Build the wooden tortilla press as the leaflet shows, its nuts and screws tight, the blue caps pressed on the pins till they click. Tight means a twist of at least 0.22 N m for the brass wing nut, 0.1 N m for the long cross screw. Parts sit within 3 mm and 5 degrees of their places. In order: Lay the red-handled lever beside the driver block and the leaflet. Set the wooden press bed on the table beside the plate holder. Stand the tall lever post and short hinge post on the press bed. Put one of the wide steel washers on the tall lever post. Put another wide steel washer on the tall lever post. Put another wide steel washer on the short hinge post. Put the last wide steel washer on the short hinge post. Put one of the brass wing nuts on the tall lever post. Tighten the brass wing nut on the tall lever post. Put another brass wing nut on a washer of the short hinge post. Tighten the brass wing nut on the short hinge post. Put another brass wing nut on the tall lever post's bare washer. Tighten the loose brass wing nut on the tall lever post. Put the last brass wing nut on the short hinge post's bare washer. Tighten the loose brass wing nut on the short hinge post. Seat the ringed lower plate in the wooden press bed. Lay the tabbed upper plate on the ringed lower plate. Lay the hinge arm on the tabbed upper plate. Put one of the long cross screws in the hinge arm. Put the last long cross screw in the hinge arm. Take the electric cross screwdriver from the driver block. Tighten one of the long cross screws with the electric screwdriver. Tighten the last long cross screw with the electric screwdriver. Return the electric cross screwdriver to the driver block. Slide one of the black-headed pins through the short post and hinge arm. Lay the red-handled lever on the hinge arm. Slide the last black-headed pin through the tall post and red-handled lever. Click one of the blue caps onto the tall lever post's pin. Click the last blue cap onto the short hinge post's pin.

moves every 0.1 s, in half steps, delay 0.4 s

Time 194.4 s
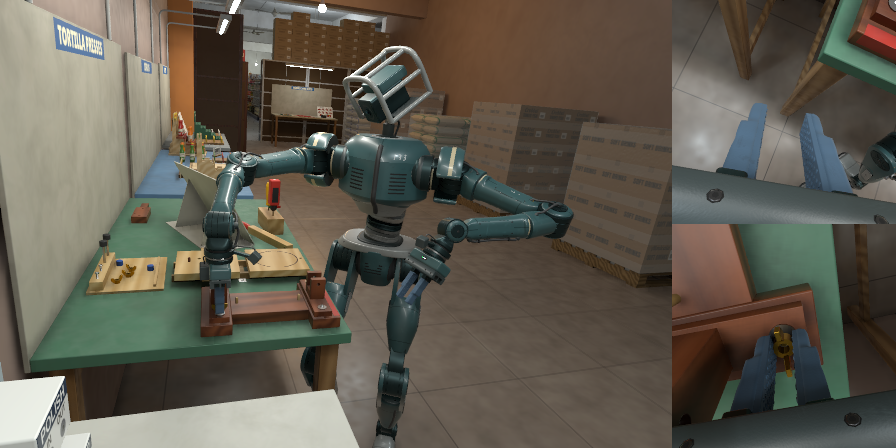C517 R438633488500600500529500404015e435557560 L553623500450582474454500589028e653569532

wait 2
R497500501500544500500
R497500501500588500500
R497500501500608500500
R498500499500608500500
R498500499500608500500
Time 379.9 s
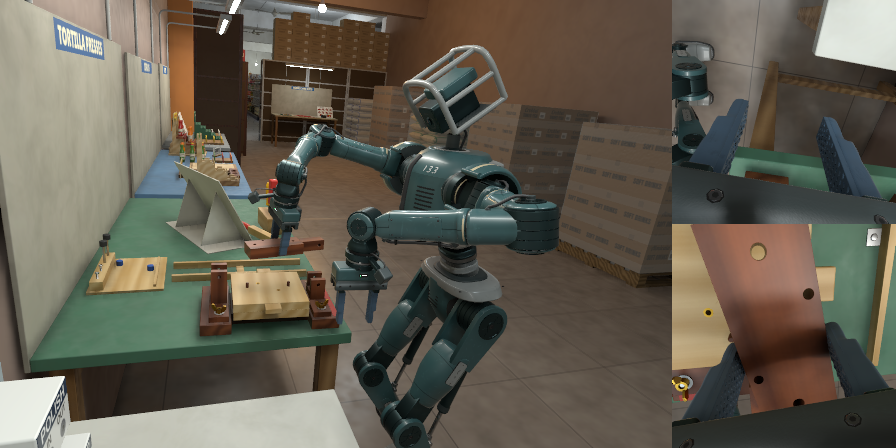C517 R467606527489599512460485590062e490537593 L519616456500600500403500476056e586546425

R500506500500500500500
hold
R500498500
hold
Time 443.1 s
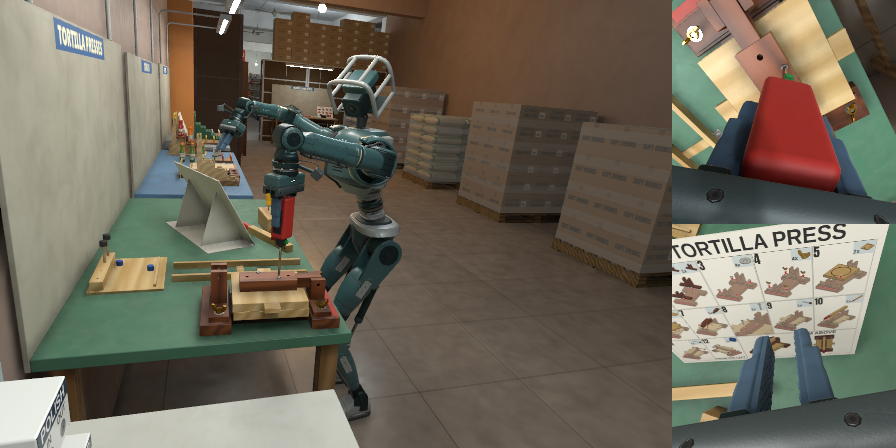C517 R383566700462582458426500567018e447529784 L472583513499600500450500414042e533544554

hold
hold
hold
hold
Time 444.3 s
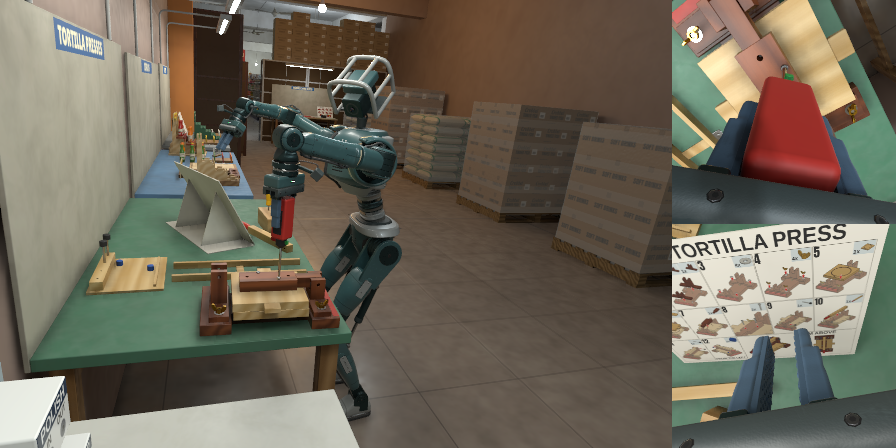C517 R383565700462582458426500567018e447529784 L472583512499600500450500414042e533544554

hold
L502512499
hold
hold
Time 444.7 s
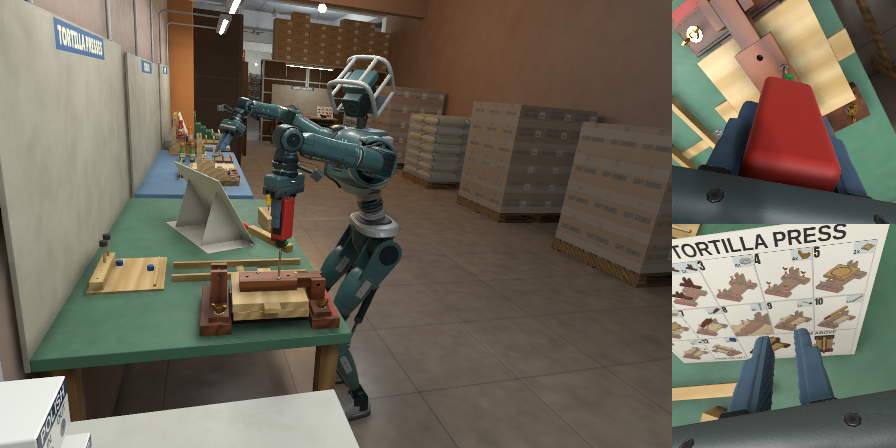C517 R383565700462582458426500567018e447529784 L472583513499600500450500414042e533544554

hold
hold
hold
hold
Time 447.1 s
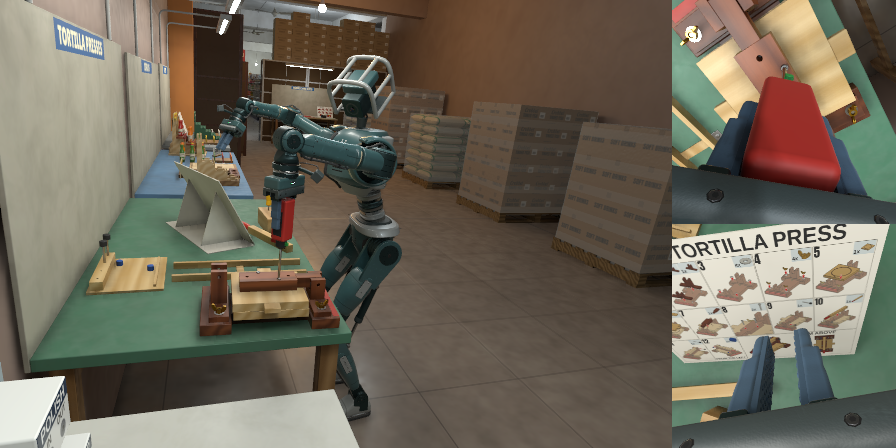C517 R383565700462582458426500567018e447529784 L472584513499600500450500413042e534544554

L500510500499502498500
L500510500499500498500
L500506500
L502500499
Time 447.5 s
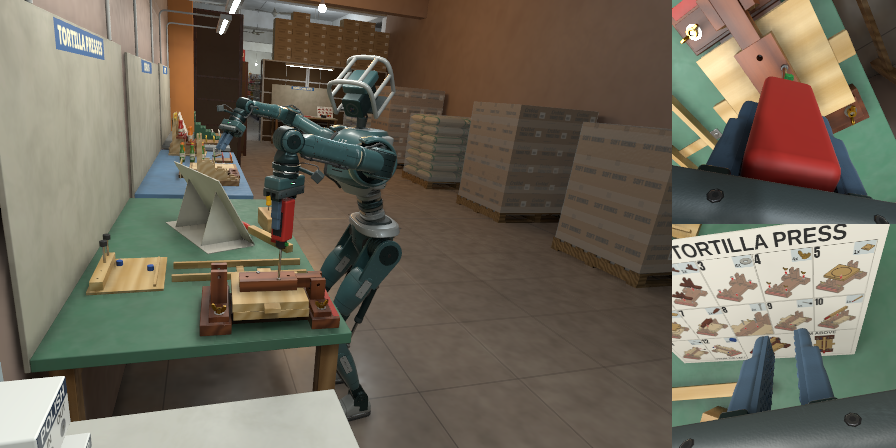C517 R383565700462582458426500567018e447529784 L472584512499600501452500412042e533544554

L502486499
L502470499
L500470500
hold
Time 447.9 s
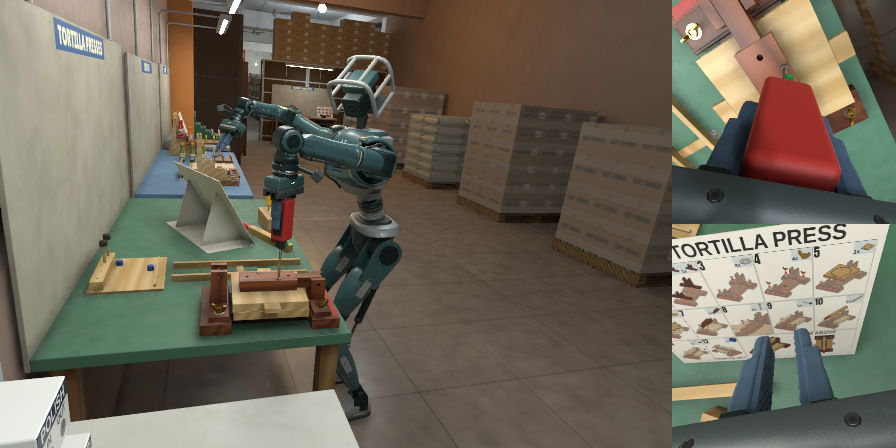C517 R383565700462582458426500567018e447529784 L472584513499600500452500412042e533544554

L500498500
hold
L500496504
L496496517500506500500
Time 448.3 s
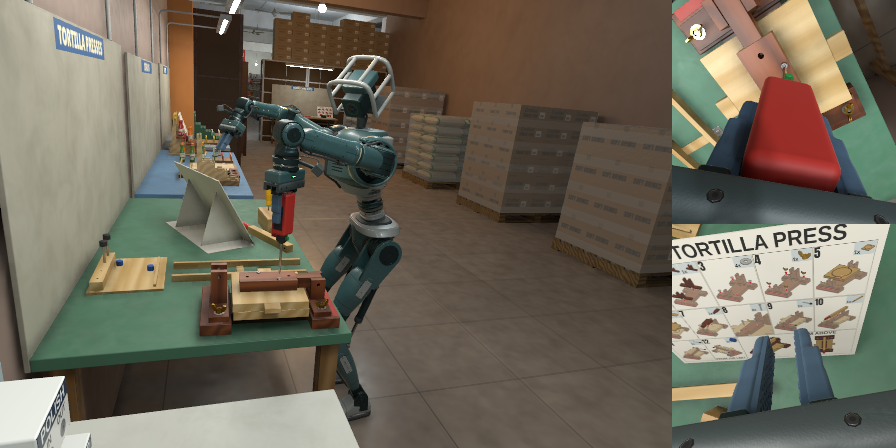C517 R383565700462582458426500567018e447529784 L472580512500600500452500412042e532543554

L494498532500512500500
L491498560500522500500
L488498583500530500500
L486496598500534500500
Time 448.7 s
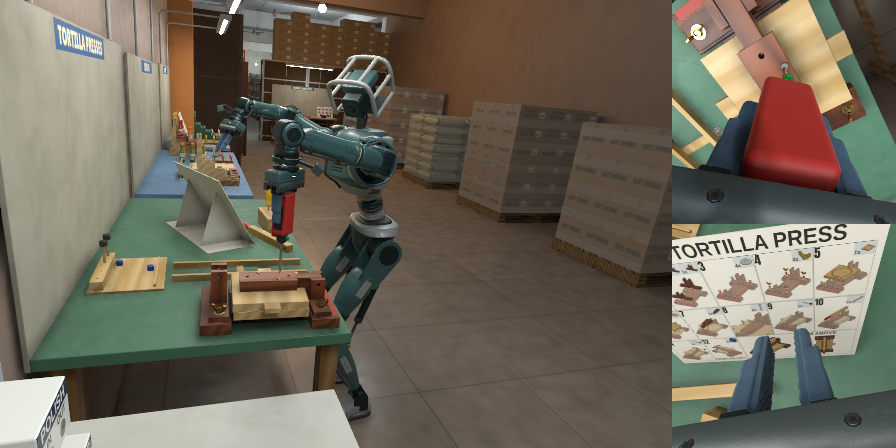C517 R383565700462582458426500567018e447529784 L472580513500600500451500413042e533543554

L484498607500538500500
L484498609500540500500
L484498609502540499500
L483498608502538499500e494488501
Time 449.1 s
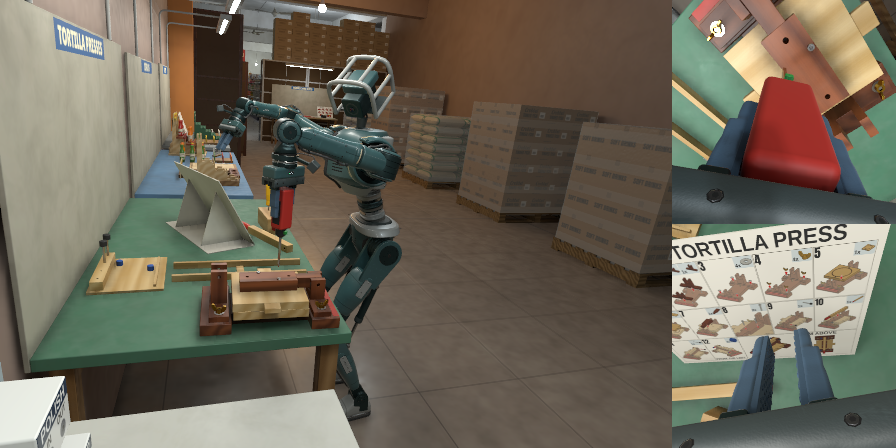C517 R383565700462583458426500567018e447529784 L470580526500600500437500423042e537545553

L481498609502538499500
L483496608502538499500
L484498609502540499500
L483498608500540500500
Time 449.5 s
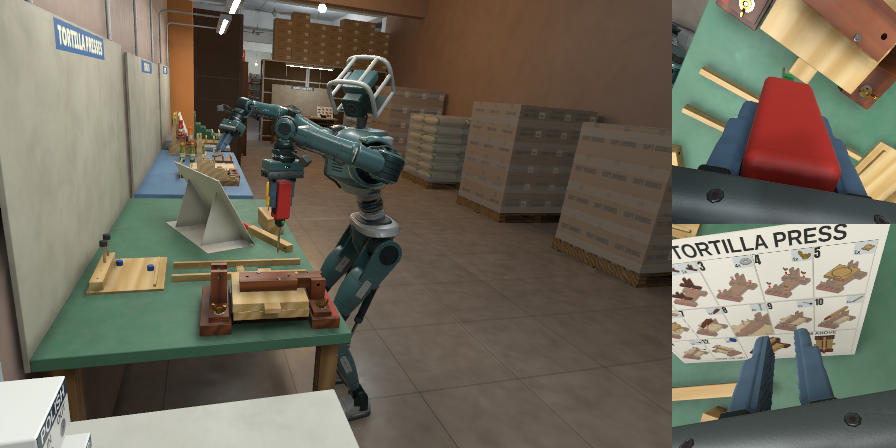C517 R383565700462583458426500567018e447529784 L466580549500600500417500444042e539546553

L483496608500538500500
L482496610502538499500
L481498609502540499500e441468516
L483498605500540500500
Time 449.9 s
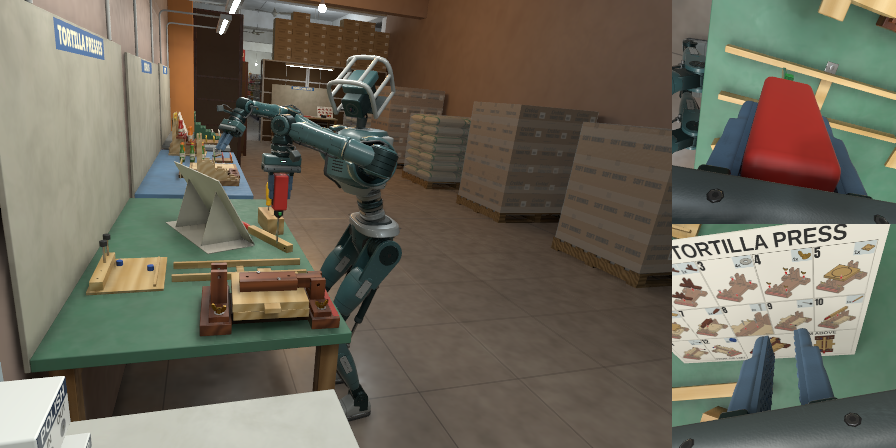C517 R383565700462583458426500567018e447529784 L463580572500600500405500470042e534543554

L484496607500538500500
L483498608502538499500
L483498608502540499500
L483498608500540500500
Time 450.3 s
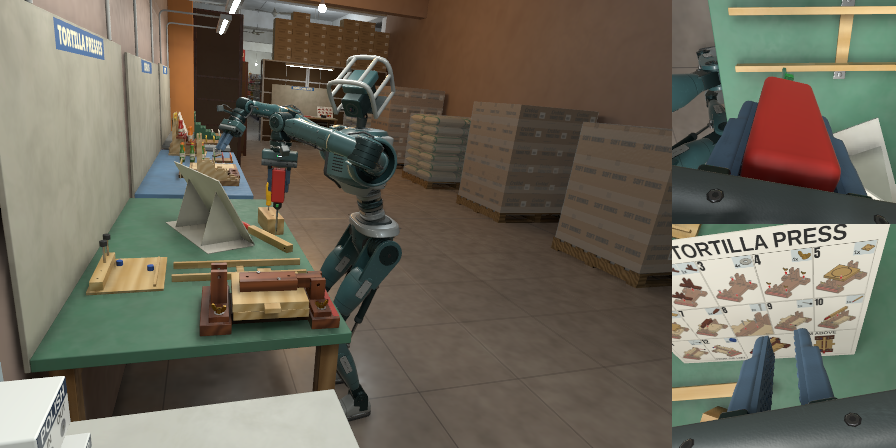C517 R383565700462583458426500567018e447529784 L459580595501600500400501498042e523538556

L484498607500538500500
L483498608502538499500e425476557
L483496608503538501500e427476565
L483496605501538502500
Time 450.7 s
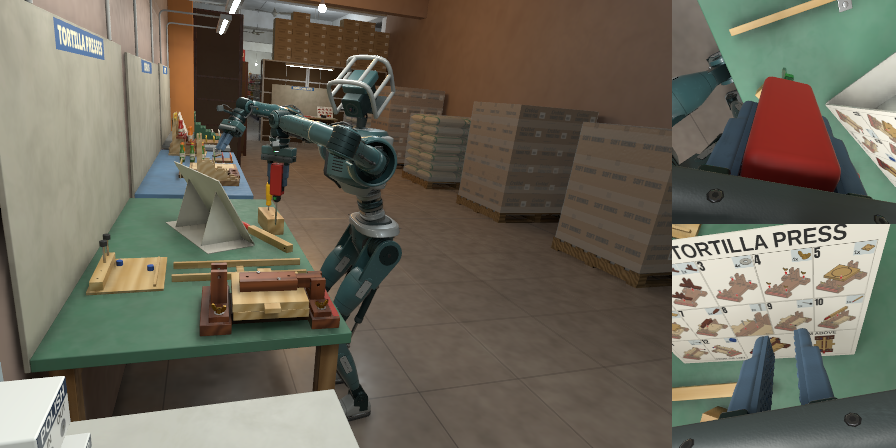C517 R383566700462583458426500567018e447529784 L455579618501600500404501527042e507532562

L483496605500538500500
L481498606500538500500
L481498606503538501500
L483498605503538501500
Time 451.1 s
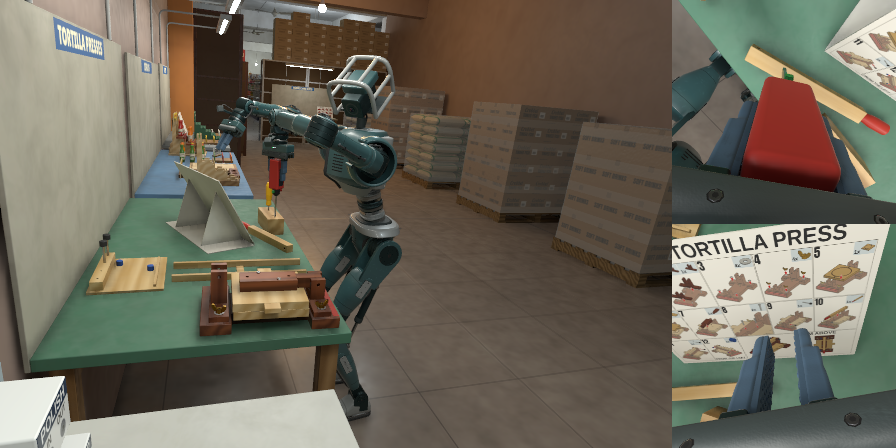C517 R383566700462583458426500567018e447530784 L451579641501600500415501553042e491527575

L483498605500538500500
L482498603500538500500
L482502599501536502500
L487514584501530502500
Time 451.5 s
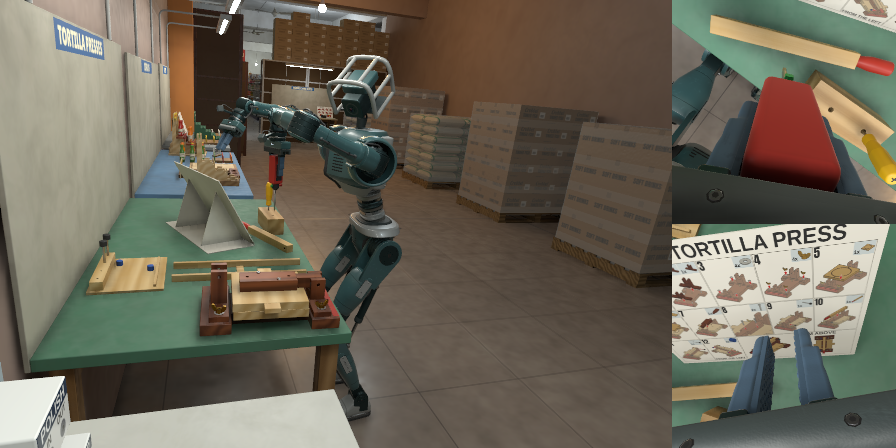C517 R383566700462583458426500567018e447529784 L447579664502600500434501575042e476526592

L490526563501524502500
L492532536501514502500
L494528513
L498516501
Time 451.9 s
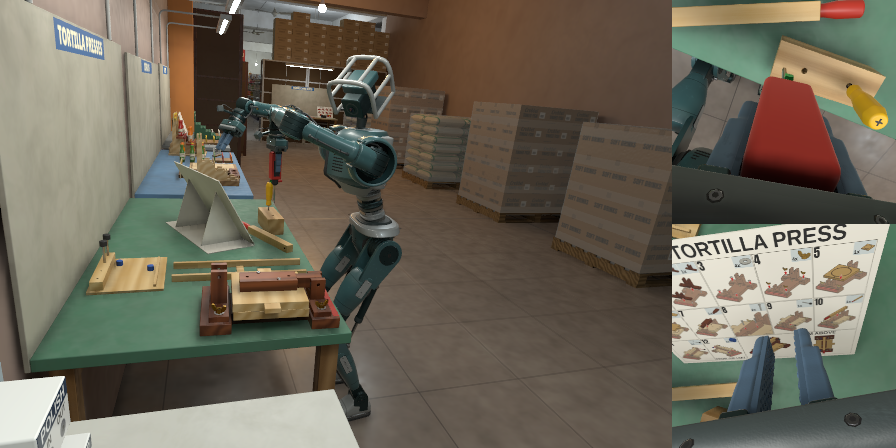C517 R383566700462583458426500567018e447529784 L444580686502600500457501590042e467527612

L499504498500500500500
hold
hold
hold
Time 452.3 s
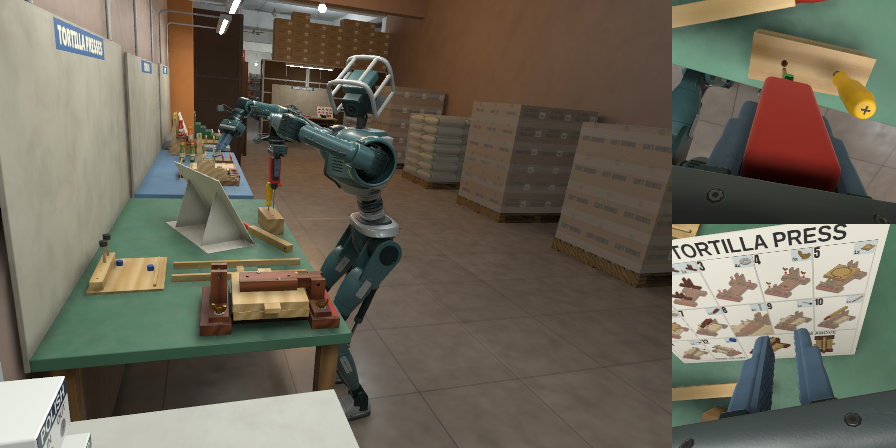C517 R383566700462583458426500567018e447529784 L443586693501600500465501594042e464530621

hold
hold
L499496498
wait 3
L500510500
L502522499
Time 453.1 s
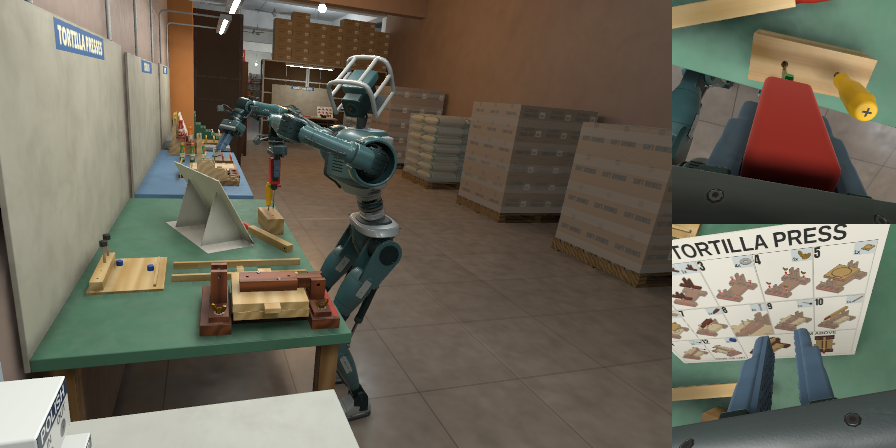C517 R383566700462582458426500567018e447529784 L442587692501600500465501594042e464530621

L503526501502500499500
L501524502
L500514500
hold
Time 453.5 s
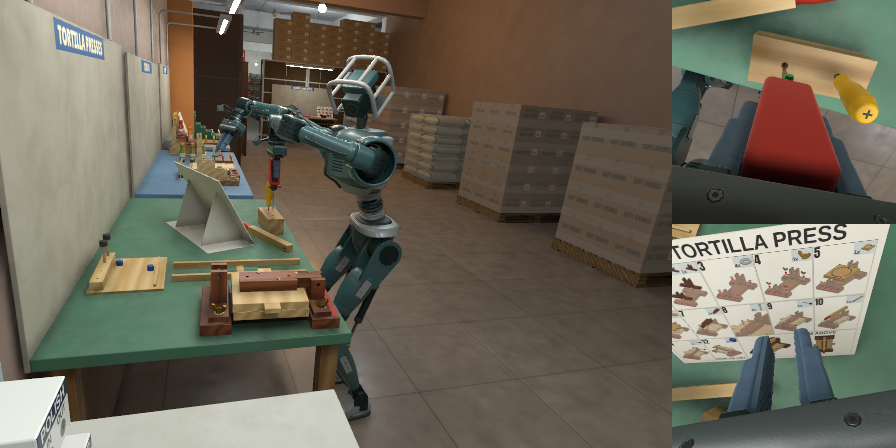C517 R383565700462582458426500567018e447529784 L442588692501600500465501594042e464531621

L500498500
hold
hold
L501502502
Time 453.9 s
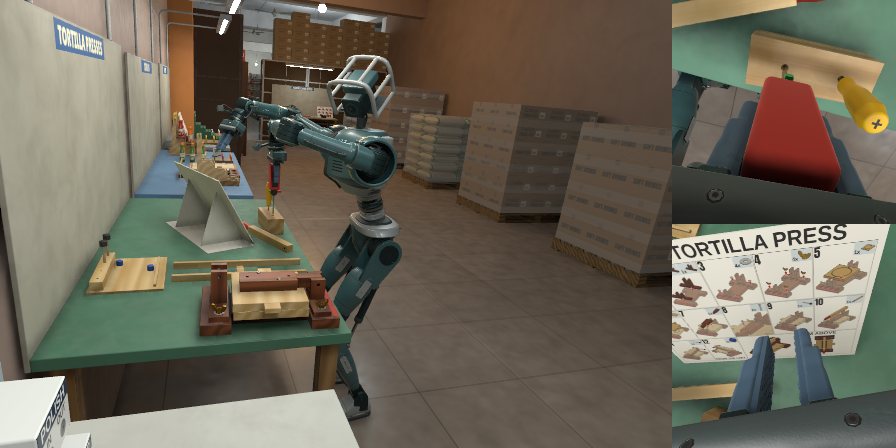C517 R383565700462582458426500567018e447529784 L443593692502600500465500594042e463533620

L503506501
L503510501
L500510500
L500510500
L500510500
L500508500
hold
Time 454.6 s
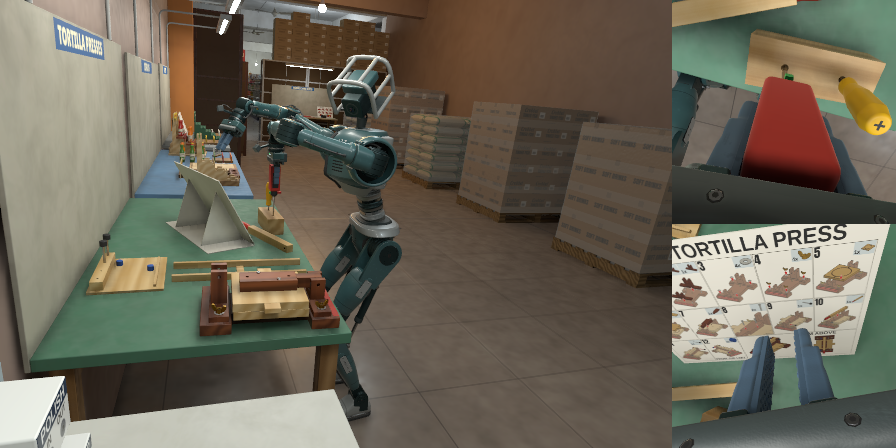C517 R383566700462582458426500567018e447529784 L443594692502600500465500594042e463534620

hold
hold
L500510500
L500524500
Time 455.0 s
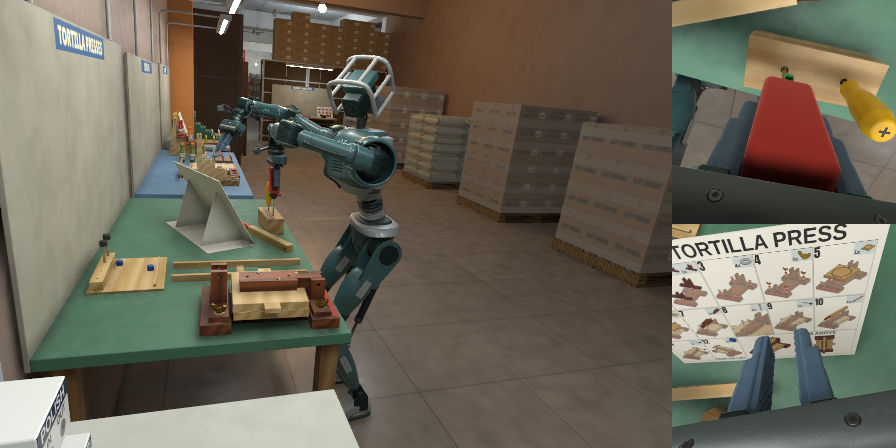C517 R383566700462582458426500567018e447529784 L443597692502600500465500594042e463535620

L500542500
L500550500
L500546500
L500532500
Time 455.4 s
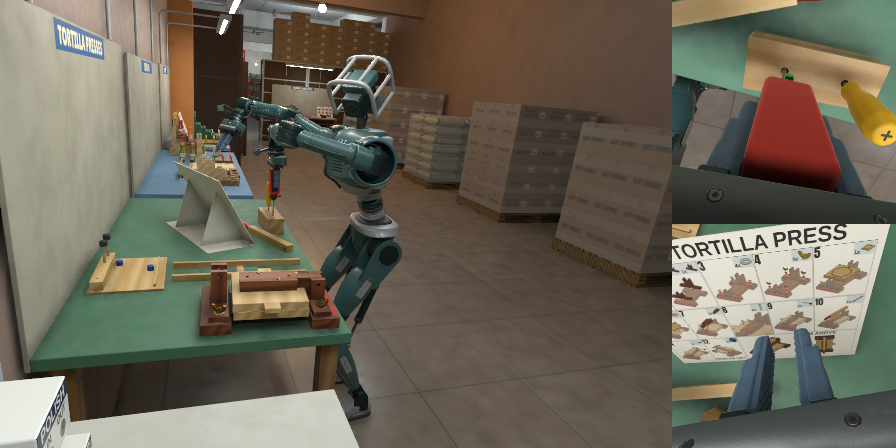C517 R383565700462582458426500567018e447529784 L443598692502600500465500594042e463536620

L500514500
hold
L500500500
hold
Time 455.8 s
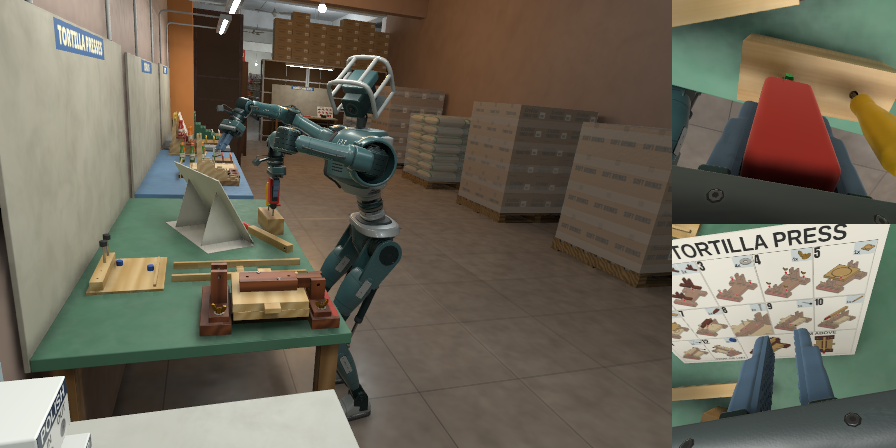C517 R383566700462582458426500567018e447529784 L443608692502600500465500594042e461541621

L500502500500500500520
hold
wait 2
L502498499
L502488499
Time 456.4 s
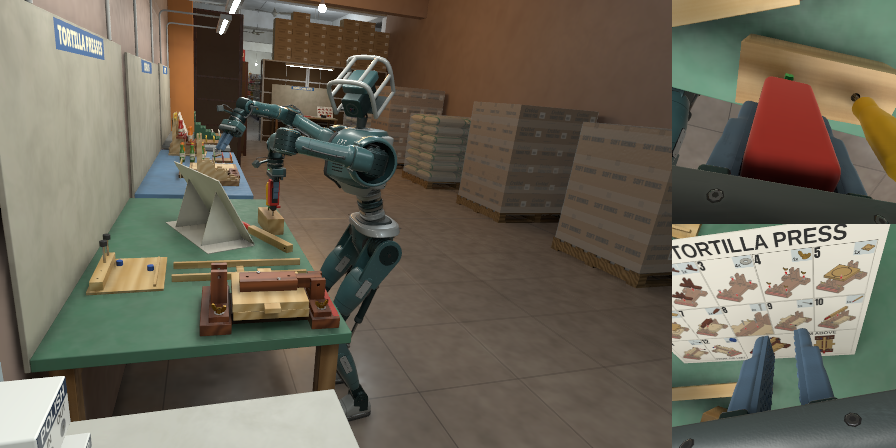C517 R383565700462582458426500567018e447529784 L443609692502600500465500594045e461542621

L500474500
L498454501
L498438501
L499430498
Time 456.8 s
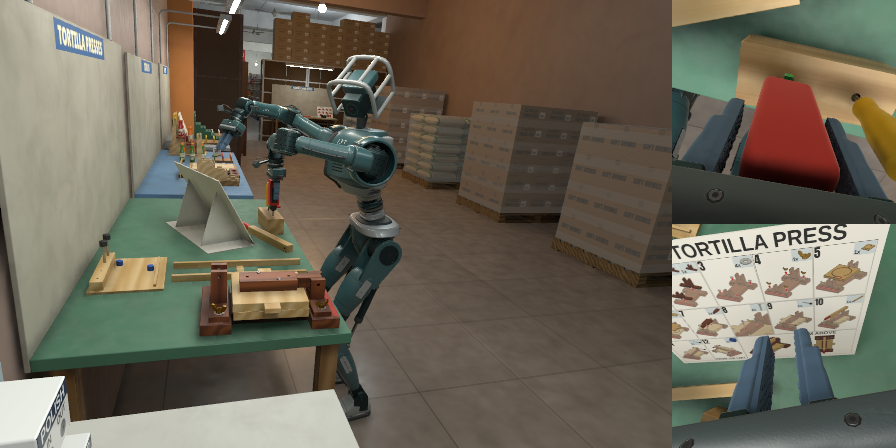C517 R383566700462582458426500567018e447529784 L443610692502600500465500594062e461542621

L499432498
L500448500
L501464502500500500472
L500472500
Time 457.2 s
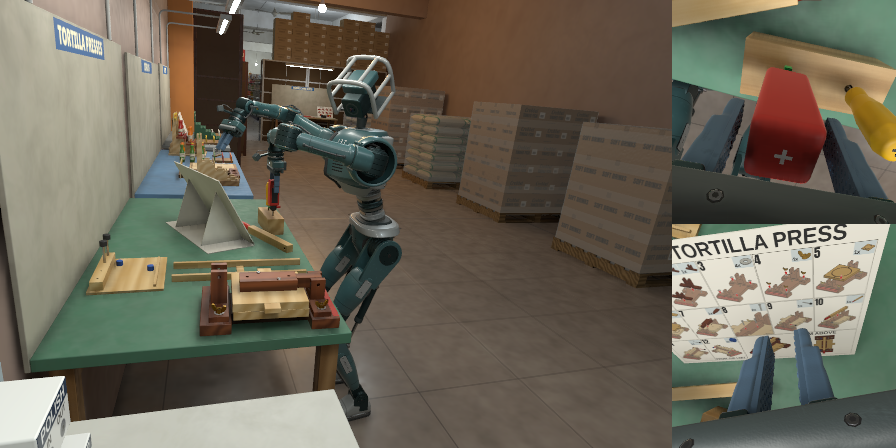C517 R383566700462582458426500567018e447529784 L443601692502600500465500594062e462537620

L500472500
L500470500
L500472500
L500484500
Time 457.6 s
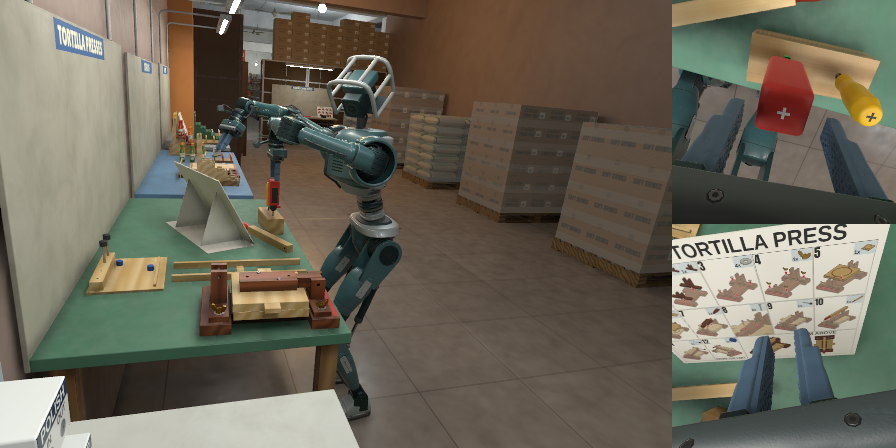C517 R383565700462582458426500567018e447529784 L443589692501600501465500594058e464532620

hold
L500500500
hold
B501501500
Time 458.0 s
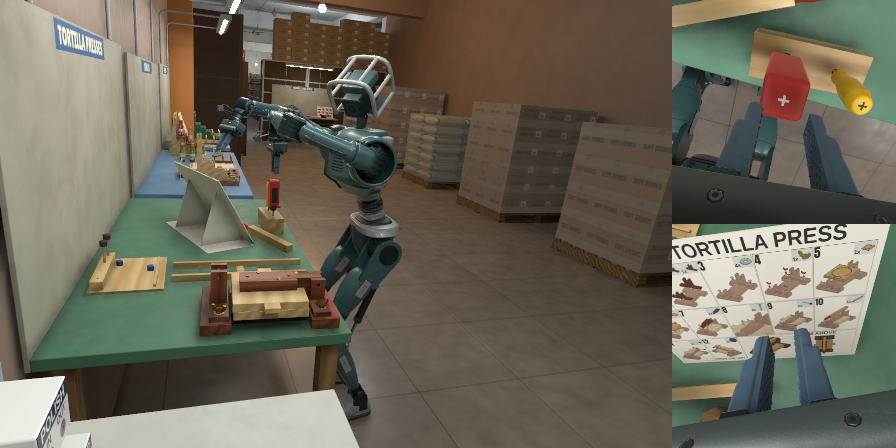C517 R383565700462582458426500567018e447529784 L443583692502600501465500594034e465529620

B509503500
B522507501
B537512501
B547516501
B553518501
B551517501
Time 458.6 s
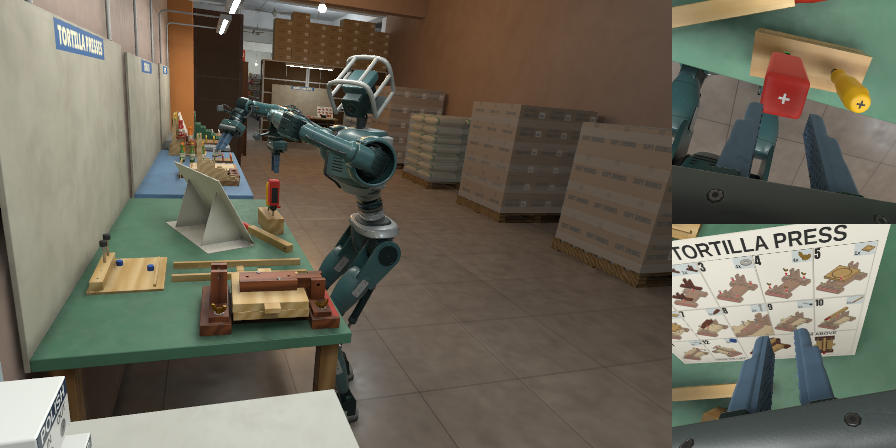C517 R382565699462582458426500567018e446529784 L442582692501600500465500594034e464529620

B544514500
B532511500
B517506500
hold
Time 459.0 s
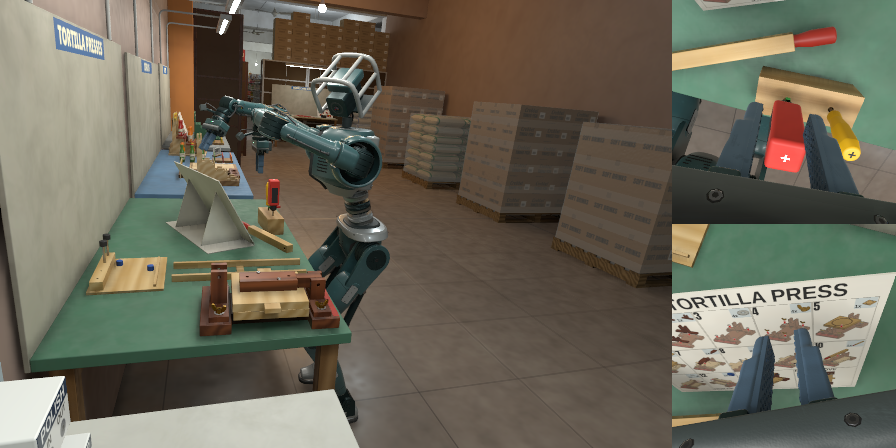C517 R366565687462582458426500567018e429529772 L425582680501600500464500593034e448529608

hold
hold
hold
hold
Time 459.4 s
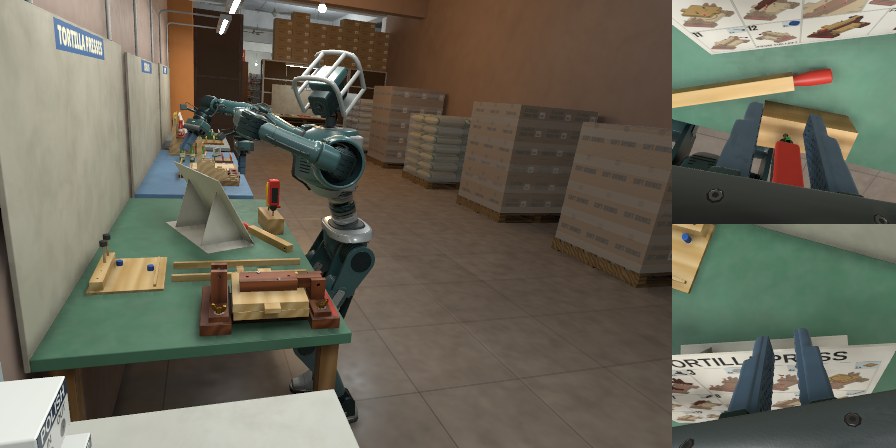C517 R352566678463583458426500567018e416529763 L412582671502600501464500593034e435529599

hold
hold
E490500
E465500
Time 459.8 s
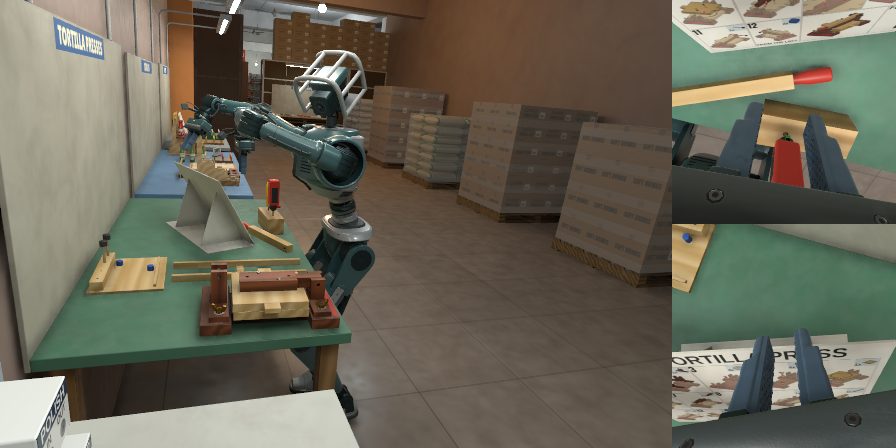C517 R353566679462582458426500567018e417529764 L413582672502600501464500593034e435529600

E432500
E401500
E383500
E381500
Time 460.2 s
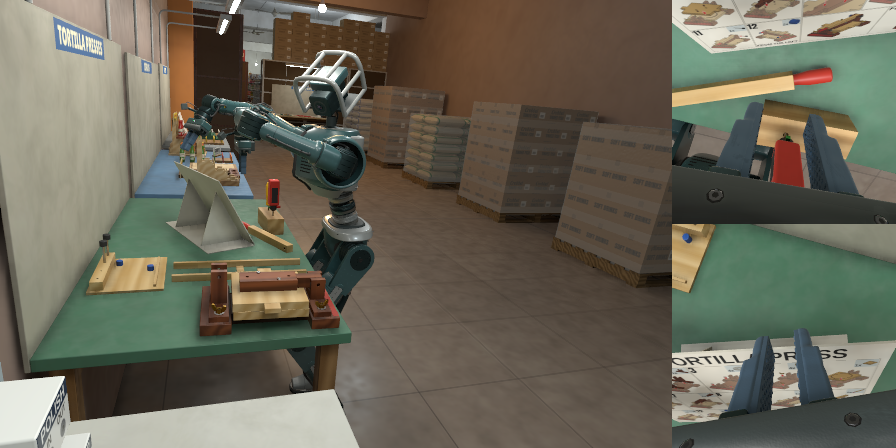C517 R353565679462582458426500567018e417529764 L413582672502600501464500593034e435529600

E398500
E431500
hold
hold
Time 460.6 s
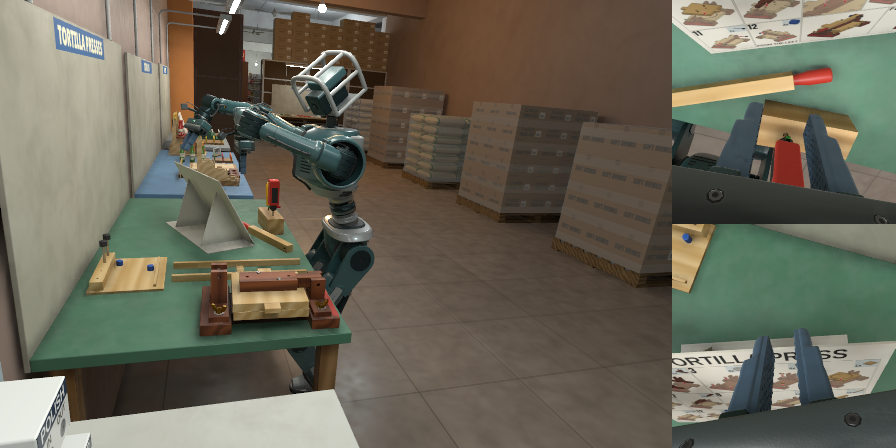C517 R353565679462582458426500567018e417529764 L413582671502600501464500593034e435529600

hold
hold
hold
hold
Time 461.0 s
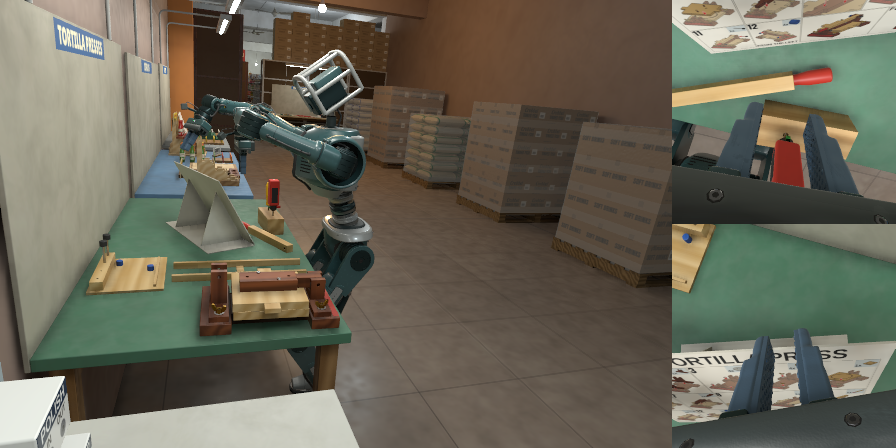C517 R353565679462582458426500567018e417529764 L413582671502600501464500593034e435529600

L491496487499500502500
L480490469498500506500
L466482444497500512500
L455476425496502515500
L446470412493502517500
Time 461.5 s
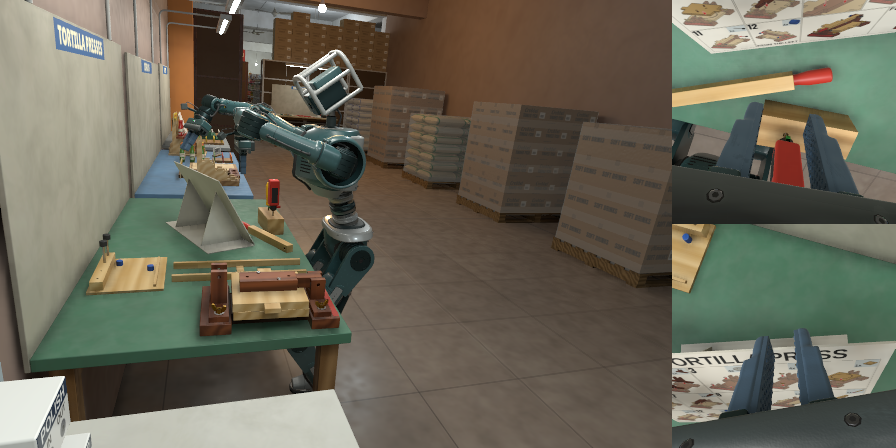C517 R353565679462582458426500567018e417529764 L413582671502600501464500593034e435529600

L443470409493500519500
L442476406494500519500
L440484404494502519500
L440490404493502519500
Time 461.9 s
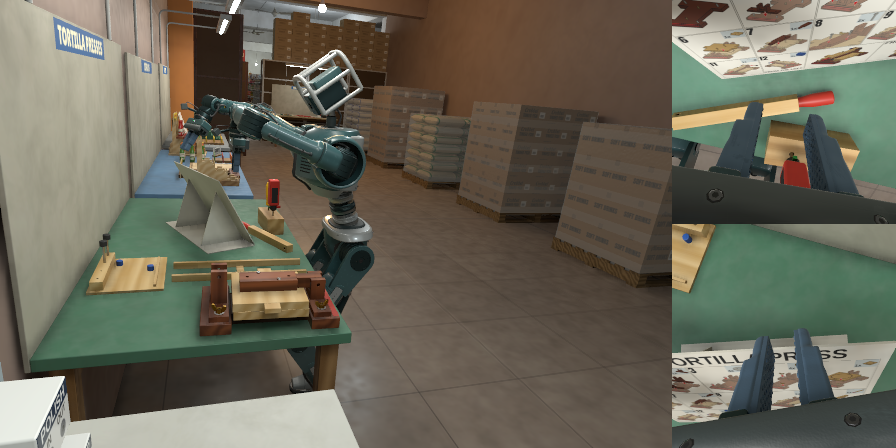C517 R353565679462582458426500567018e417529764 L406579661494600499465499594034e438527592

L440494404493500519500
L439498403493500519500
L439498401492502521500
L439498401492502521500
